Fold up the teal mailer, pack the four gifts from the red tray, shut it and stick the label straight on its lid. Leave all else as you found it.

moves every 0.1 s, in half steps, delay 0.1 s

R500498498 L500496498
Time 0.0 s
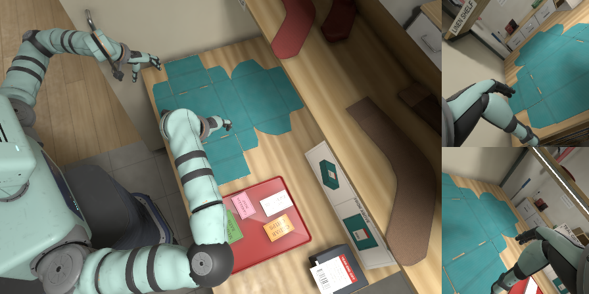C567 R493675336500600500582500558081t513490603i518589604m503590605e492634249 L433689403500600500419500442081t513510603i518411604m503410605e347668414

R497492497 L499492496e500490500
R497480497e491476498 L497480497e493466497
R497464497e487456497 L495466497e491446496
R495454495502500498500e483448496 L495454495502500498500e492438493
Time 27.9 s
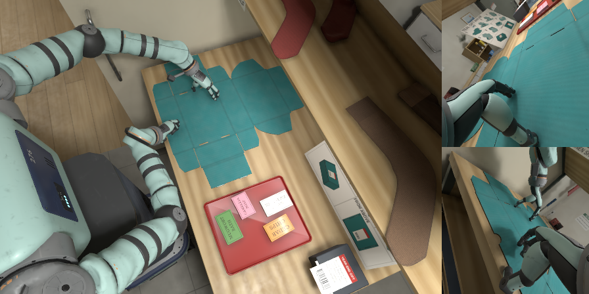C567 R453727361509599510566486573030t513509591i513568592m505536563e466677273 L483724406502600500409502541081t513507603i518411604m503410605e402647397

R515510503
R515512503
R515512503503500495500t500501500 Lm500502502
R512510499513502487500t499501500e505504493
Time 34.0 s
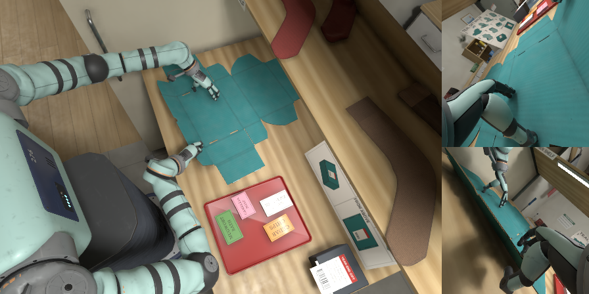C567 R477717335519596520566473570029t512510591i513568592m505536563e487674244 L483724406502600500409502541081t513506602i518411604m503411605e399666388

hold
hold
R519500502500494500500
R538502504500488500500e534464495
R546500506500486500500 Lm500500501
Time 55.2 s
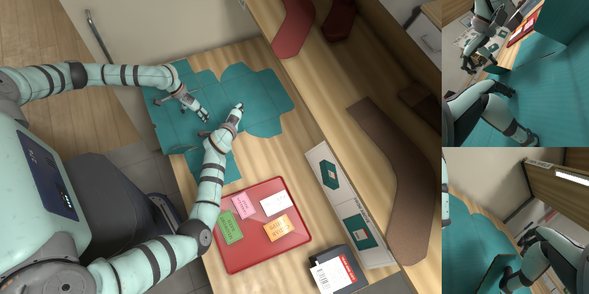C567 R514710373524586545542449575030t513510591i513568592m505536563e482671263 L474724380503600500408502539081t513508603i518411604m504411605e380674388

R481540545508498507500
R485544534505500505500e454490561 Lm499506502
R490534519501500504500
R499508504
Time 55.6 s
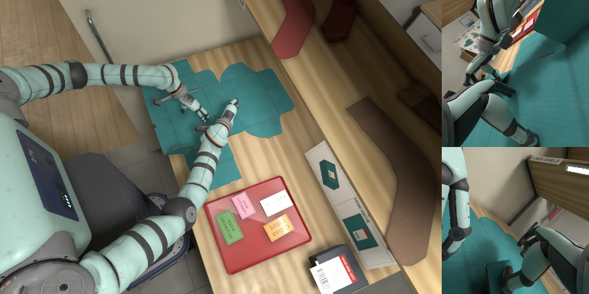C567 R510719382520585549544448573029t513511591i513568592m505536563e473670276 L473724380503600500408502539081t513508603i518411604m504410605e380674388

R511466485499502496500
R514436470497502495500
R507430459493500497500t500499500
R500436455491498498500
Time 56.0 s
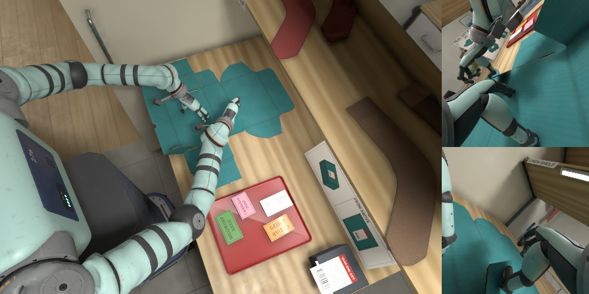C567 R512711378522586547543448574029t513511591i513568592m505536563e478669271 L473724380502600500408502539081t513508603i518411604m504410605e380674388

R488448445488498501500
R474462436483498506500
R459478425477498509500 Lm498507502
R451490419476500511500e524498440 Lt501498500
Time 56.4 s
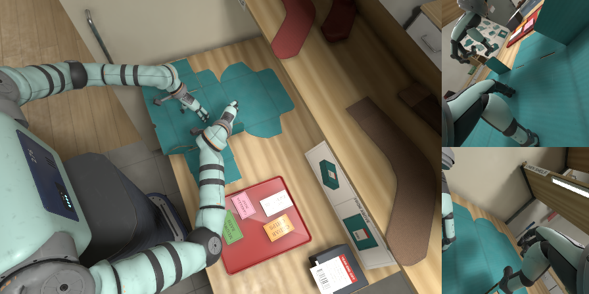C567 R508701365520590538543457579030t513510591i513568592m505536563e489667257 L473724380502600500408502539081t513508603i518411604m504410605e380674388

R451500417478506513500e512506442
R451510417482512512500e496520446
R451520419486518509500e481536449
R453528418488524509500e467546452
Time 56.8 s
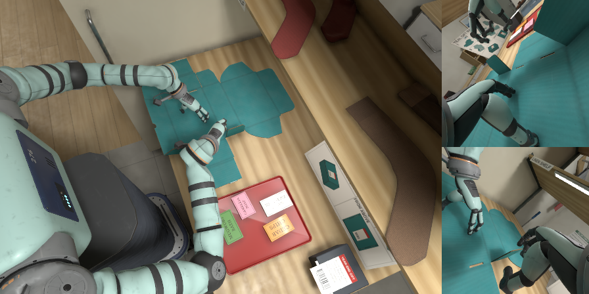C567 R497702346514596524551472581030t513510591i513568592m505536563e491669244 L473724380503600500408502539081t513508602i518411604m503410605e380674388

R455534418490530508500e453552453
R456536420491534506500e443554455
R458538421491532506500
R462540429491530506500
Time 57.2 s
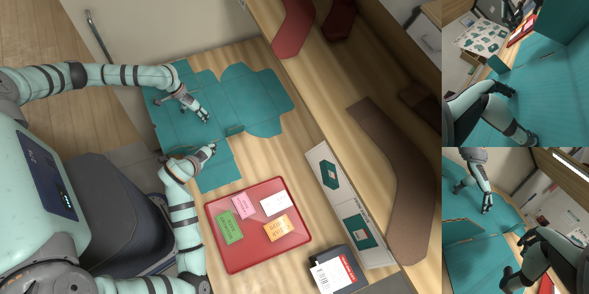C567 R486710327513598514569481569030t513510591i513568592m505536563e482680234 L473724380503600500408502539081t513508602i518411604m503410605e380674388

R471542445493524506500
R484546463495516503500
R496550482496510501500e486508485 Lm499508502
R503546495 Lt502498501
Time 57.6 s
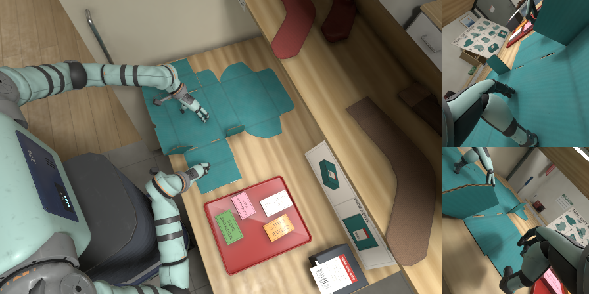C567 R481720316512599509580486559030t513510591i513568592m505536563e471687226 L473724380503600500408502539081t513508602i518411604m503410605e380674388

R504526499 Lm500508502
hold
R500500502
Lt502498500
hold
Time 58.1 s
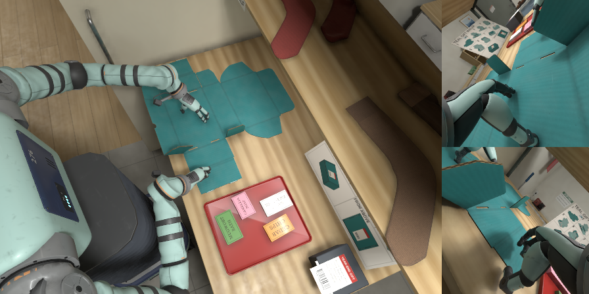C567 R481725316512599508580486558030t513510591i513568592m505536563e470688225 L473724380503600500408502539081t513508603i518411604m503410605e380674388

hold
hold
Lt503498501
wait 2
R505510503
R509520504
R509514504
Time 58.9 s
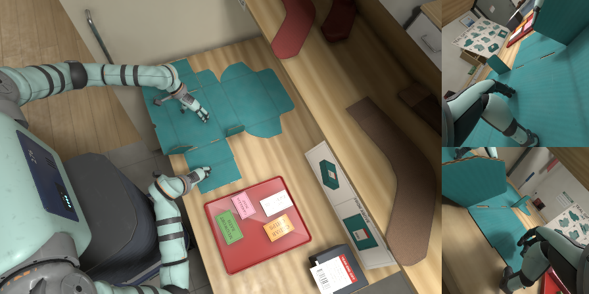C567 R482726316512599508580486558030t513510591i513568592m505536563e470687225 L473724380502600500408502539081t513508603i518411604m503410605e380674388

R509506504
R513506505
R513504505502500498500
R509502502510500488500 Lt503499500
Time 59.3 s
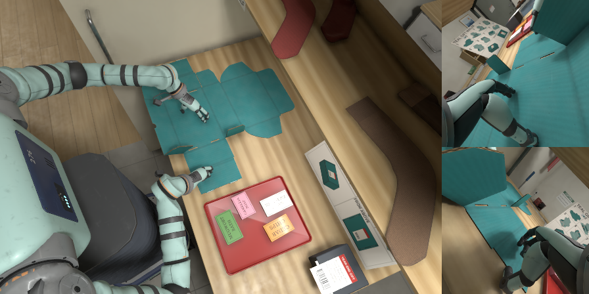C567 R483727317512599508580486558030t513510591i513568592m505536563e471687226 L473724380502600500408502539081t513508603i518411604m503410605e380674388

R504498499517500476500
R502496500522500471500t500501500e493500479
R502496500522500471500t499501500
R502496500522500469500 Lt503499500
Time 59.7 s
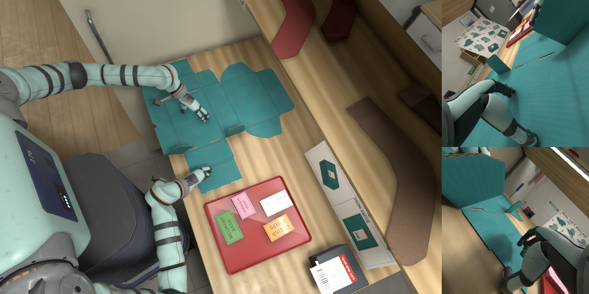C567 R484725317528594520576466555030t513509591i513568592m505536563e470687223 L473724380502600500408502539081t513507603i518411604m503410605e380674388

R502496500522500469500t499502500 Lm500509502
R502494500522500469500
R502494500522500469500e492504493 Lm501509502
R502492502522498469500t499502499
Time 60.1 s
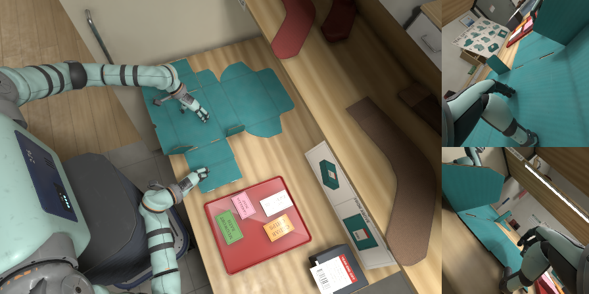C567 R483722316547582533566442548030t513509591i513568592m505536563e467688220 L473724380502600500408502539081t513507602i518411604m503409605e380674388

R503486503522498471500t499502499 Lm501510502
R501478504516500480500
R504468507508500488500
R503462512
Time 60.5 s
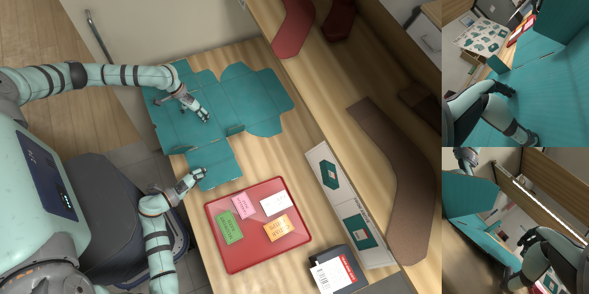C567 R483718317559568543556427540029t512510591i513568592m505536563e465689219 L473724380502600500408502539081t514508602i518411604m503410605e380674388

R501462514
R500462518496498499500t501501500e513496513
R499462523489496498500e518494518
R498464527485494499500e520492524 Lt501499500m502510502
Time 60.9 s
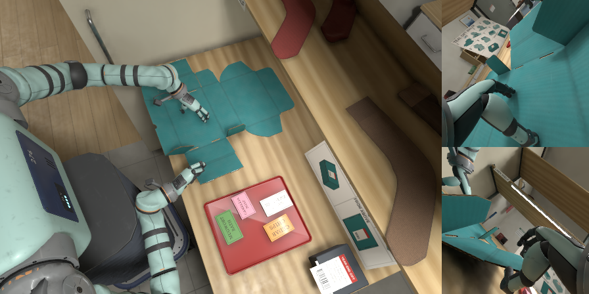C567 R483710319560568542554427543029t512510591i513568592m505536563e467689220 L473724380502600500408502539081t514508602i518411604m503410605e380674388

R497462533480490500500 Lm502510503
R495462540474484502500
R493464544472482502500
R492468547470482503500t501501500 Lt500499500
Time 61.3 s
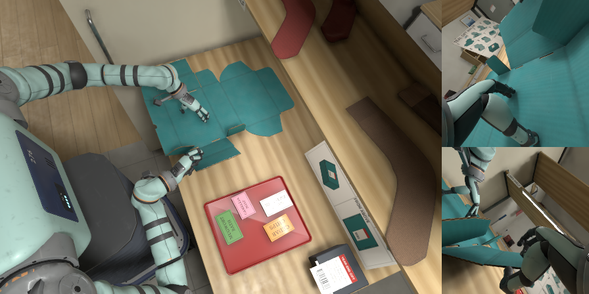C567 R481703326556575535549436559029t513510591i513568592m505536563e472687226 L473724380503600500408503539081t514507602i518411604m503410605e380674388

R490472549468482505500 Lm502510502
R486476550469482507500e520484563
R484480549468484505500e515484566 Lm502510502
R483484551468484505500e506486572 Lt499498500
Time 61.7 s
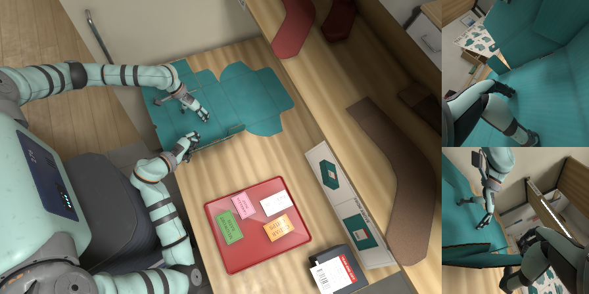C567 R478698336549584523542454578029t513511591i513568592m505536563e476684238 L474724380503600500408503538081t515508602i518411604m503410605e380674388

R483488553468486505500t500500499e500484574
R483492545474488504500 Lt498498501
R490496529484492503500
R508506488501502506500
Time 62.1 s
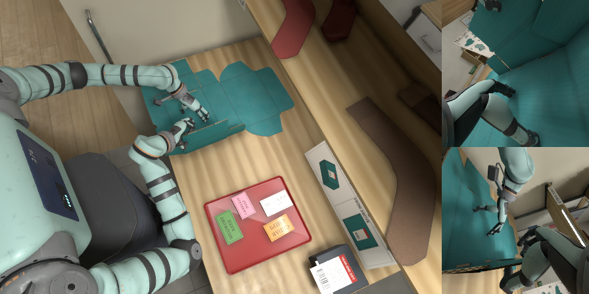C567 R474697345546589509535473590029t513511591i513568592m505536563e476680253 L474724380503600500408503538081t515508602i518411604m504410605e380674388

R524516450519512510500 Lt497498500
R530522432527514512500
R526522431525514513500t501499500e508510404
R504514436519512510500e495508421 Lt496498500
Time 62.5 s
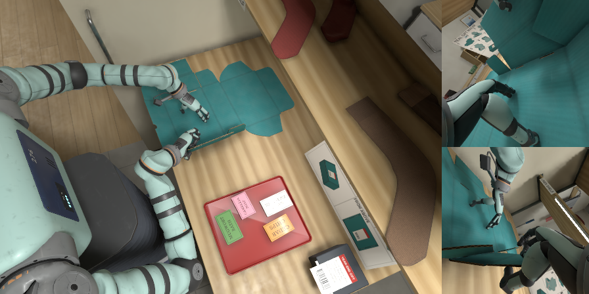C567 R479700335540590518543464583029t513511590i513568592m505536563e477683242 L474724380503600500408503538081t515508602i518411604m503410605e380674388

R483500449510508508500 L494516499
R479474490503504516500t500499500 L494496499m502510502
R487452534497500525500 L494472499
R492440557494498530500e497496580 L498450500t500502501
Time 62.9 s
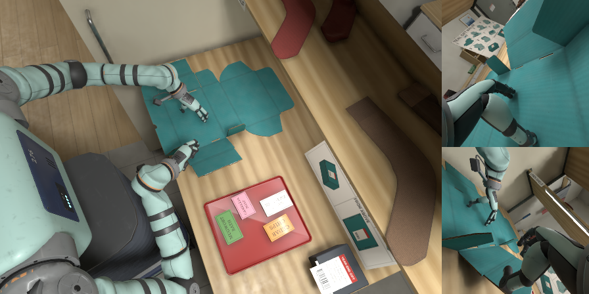C567 R476698329530593522552464578030t513510591i513568592m505536563e475685231 L473723380501600500408501538080t511506602i518411604m505417607e380673388

R493440559496498529500e500490584 L498444498t501504501m499495499
R493460534498498519500 L497462497t502504501m498491498
R495484507
hold
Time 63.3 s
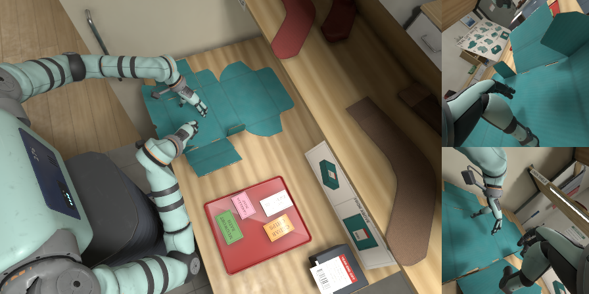C567 R475689339514597519556476580030t513510591i513568592m505536563e474684247 L473714381500600500408500539081t512510603i518411604m504413606e380669392

hold
Lm500499500
hold
R500498498
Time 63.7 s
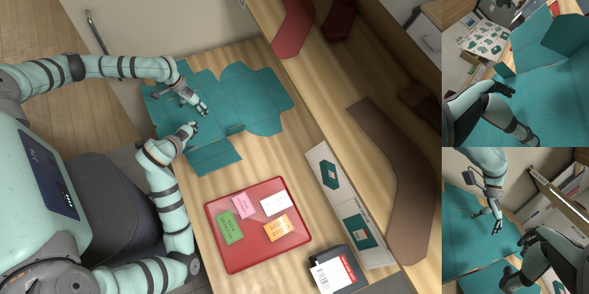C567 R474689339514597520555476580030t513510591i513568592m505536563e474684247 L473714380500600500408500539081t513510603i518411604m503411605e380669392

L499496496
hold
hold
R499498496
hold
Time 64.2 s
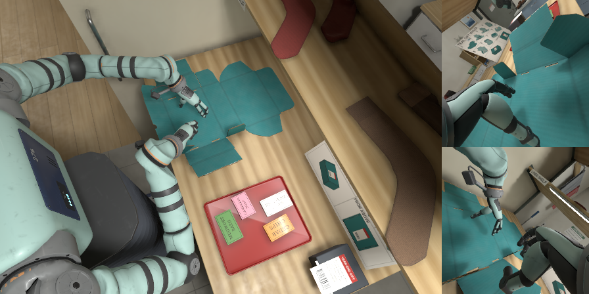C567 R474689339514597520555476580030t513510591i513568592m505536563e474684247 L473714380500600500408500539081t513510603i518411604m503410605e380669392

Rt500500501i500501501
Rt501497506i500505507m500501509
Rt502491511i502513512m499509526
Rt499484511i503516511m498533539
Rt500483507i504512506m499550533
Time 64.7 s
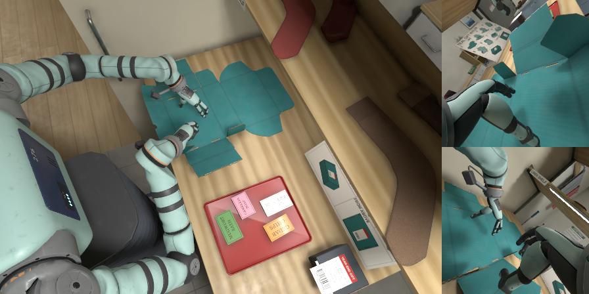C567 R474689339514597520555476580041t515504599i514578601m504539580e474684247 L473714380500600500408500539081t513510603i518411604m503410605e380669392

Rt499489503i503505502m500539518
Ri502503500m500524503
Rt499498500m500512500
hold
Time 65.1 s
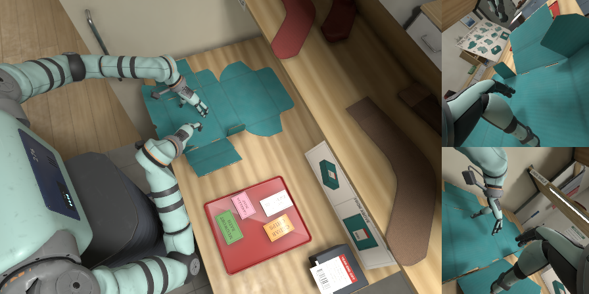C567 R474689339514597520555476580081t514490604i517588605m504584606e474684247 L473714380500600500408500539081t513510603i518411604m503410605e380669392

Rm500504500
Lm500502500
Li498500500m500516499
Li497500500m500537488
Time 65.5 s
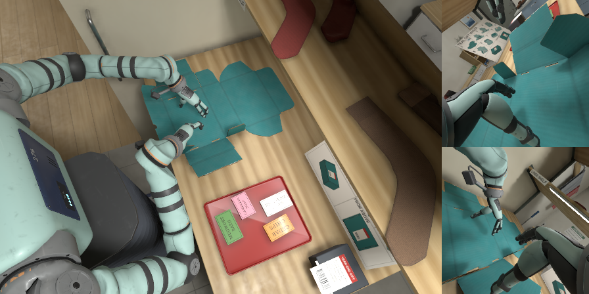C567 R474689339514597520555476580081t513489603i517589604m503589606e474684247 L473714380500600500408500539081t513510603i518411604m503411605e380669392

Li496500500m501547468
Li497500500m502537463
Li498500500m502518472
Lm501505487
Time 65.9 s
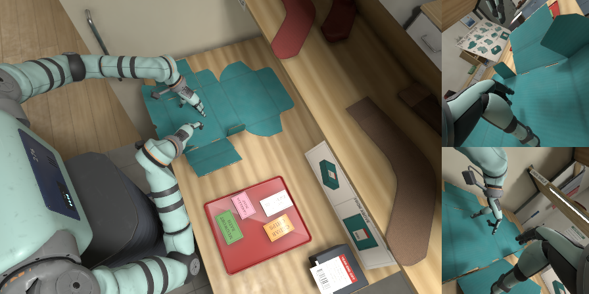C567 R474689339514597520555476580081t513489603i517589604m503589606e474684247 L473714380500600500408500539062t513510603i514411604m505461573e380669392

Lm500502494
Li500501500m500500495
R500500502498498500500 L504496526501494496500t500496501i500505501
R506502509495494503500 L511494569504486491500i500504501
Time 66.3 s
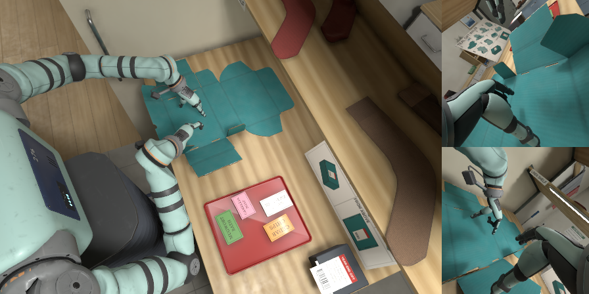C567 R474689339514597519555476580081t513489603i517589604m503589606e474684247 L473714381500600500408500538060t513510603i513412604m505464563e380669392

R512504516493490504500 L515494595506480490500t500496501i500505501
R512506518495490503500 L517494603506476489500t500496501i500505501
R512506516495490503500 L517494605505476487500t500492502i500509502m500500499
R511506514493490504500 L517494603508476488500t500497501i500503501m500500501
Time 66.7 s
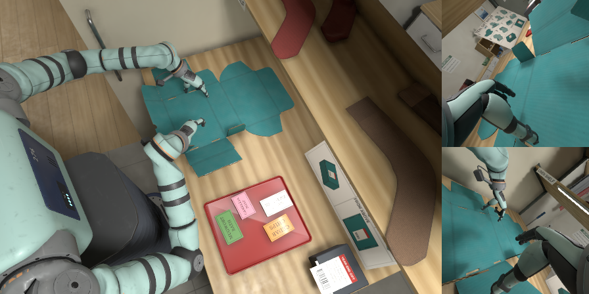C567 R477691342510598516550482584081t513489603i517589604m503589606e477681249 L477714402508600504403507524052t513505605i513419606m505463562e380668393

R509506514493490504500 L516494601508476488500t500493501i500506501m500500499
R509504514495490503500 L516494601508476488500t500490501i500509501m500500497
R512504516495490503500 L515498597506478489500t500484501i500516500m500500497
R512506516493490504500 L515502589506478489500m500500497
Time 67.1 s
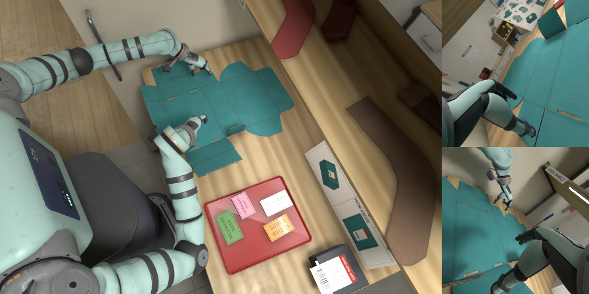C567 R479693346507599511544488589081t513489603i517589604m503589606e480678252 L481713425515598510401515507038t513496606i513427607m505463560e385665394

R511506514493488504500 L512516563507484492500t500510498i500488498m500500503
R511506514493488504500 L505534530505492497500
R511506514495490503500 L499538506
R509506514495490503500 L497532497502498500500i500494499
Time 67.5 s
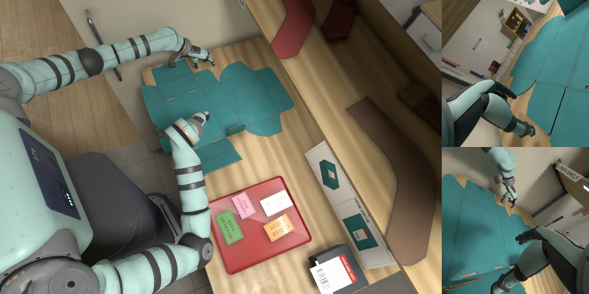C567 R482695350503600505537494593081t513489603i518589604m503589606e483674255 L483719437519597514402519499044t513499605i513421606m505463562e393664392

R509506514495490503500 L497520486
R509510512495492503500 L496506474
R506516509497494503500 L498502464500498500500
R503524503498496500500 L503500456500496500500
